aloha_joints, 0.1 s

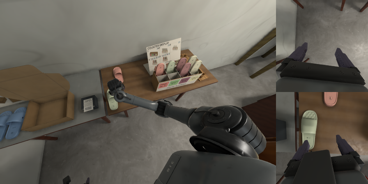R joints 26 13 -30 89 46 -98 -4, 590 -232 917, 31 -19 -93, -28 -95 10, 94. L joints -29 7 0 133 31 -83 121, 326 328 867, 35 14 -93, -48 -82 -30, 94. Torso joints 469. Base. Head -49 60. Camera 204 -50 1585, 33 -37 -87, -75 -66 0
[-0.505, 0.127, -0.007, 2.324, 0.538, -1.453, 2.113, 1.00, 0.462, 0.218, -0.527, 1.558, 0.799, -1.704, -0.062, 1.00, 0.469, 0.000, 0.000, 0.000, -0.848, 1.051]

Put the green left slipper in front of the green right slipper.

[-0.506, 0.123, -0.005, 2.325, 0.538, -1.453, 2.110, 1.00, 0.493, 0.079, -0.544, 1.378, 0.878, -1.613, 0.060, 1.00, 0.469, 0.000, 0.000, 0.000, -0.847, 1.051]
